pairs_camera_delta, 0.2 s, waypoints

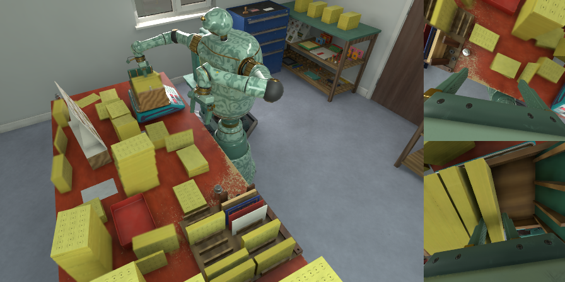R -480 -465 1872, 12 79 61, -40 -52 75, 33. L -57 -119 1224, -15 82 55, -63 -51 59, 110. Base. Camera 1156, -4 -73 -68

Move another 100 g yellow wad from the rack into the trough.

R: position x=+0 y=-1 z=-1 grip=+6 | L: position x=+0 y=+0 z=+0 | base forward=+0 left=+0 turn_left=+0.0
